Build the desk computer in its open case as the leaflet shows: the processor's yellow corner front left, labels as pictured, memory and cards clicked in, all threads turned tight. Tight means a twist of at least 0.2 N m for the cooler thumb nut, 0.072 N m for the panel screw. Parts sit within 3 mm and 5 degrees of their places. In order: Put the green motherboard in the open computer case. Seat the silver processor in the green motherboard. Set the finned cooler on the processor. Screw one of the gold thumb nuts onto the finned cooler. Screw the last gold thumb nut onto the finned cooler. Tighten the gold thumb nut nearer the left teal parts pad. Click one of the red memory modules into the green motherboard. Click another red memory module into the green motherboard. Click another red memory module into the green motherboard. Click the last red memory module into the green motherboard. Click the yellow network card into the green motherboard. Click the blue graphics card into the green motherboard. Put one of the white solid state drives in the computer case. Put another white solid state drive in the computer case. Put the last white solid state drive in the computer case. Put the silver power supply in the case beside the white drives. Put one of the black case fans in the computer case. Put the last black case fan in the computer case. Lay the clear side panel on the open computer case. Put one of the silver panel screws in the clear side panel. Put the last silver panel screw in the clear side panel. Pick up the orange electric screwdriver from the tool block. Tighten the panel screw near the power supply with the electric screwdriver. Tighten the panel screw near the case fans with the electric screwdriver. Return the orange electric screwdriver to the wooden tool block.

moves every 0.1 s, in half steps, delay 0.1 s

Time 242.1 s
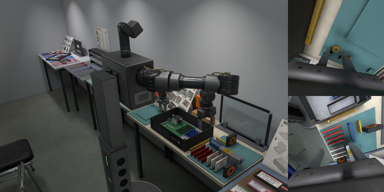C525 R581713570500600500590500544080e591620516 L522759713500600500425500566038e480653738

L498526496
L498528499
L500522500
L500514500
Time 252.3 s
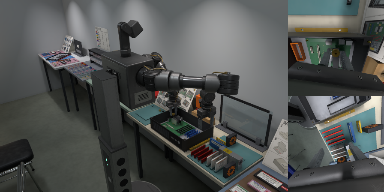C525 R581713570500600500590500544080e591619516 L541749678500600500589500546033e509643715

L500500500500378500500
L500502500500378500500
L500502500500378500500
L500500500500380500500
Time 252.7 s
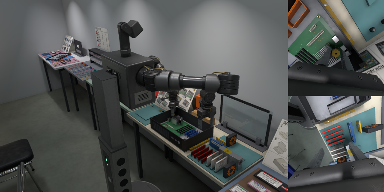C525 R581713570500600500590500544080e591619516 L541749678500600499522501598033e505650717

L500500500502378501500
L500500500502380501500e494514498
L498500499500380500500e498506499
L500500500500380500500e500498500
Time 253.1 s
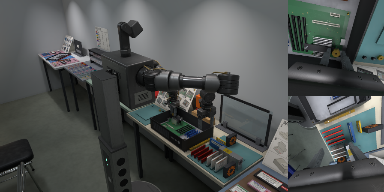C525 R581713570500600500590500544080e591619516 L541749678500600500432500574033e502656717

L500500500500380500500e500500500
L500498500500380500500e503496499
L500500500500380500500
L500500500500378500500e500500500
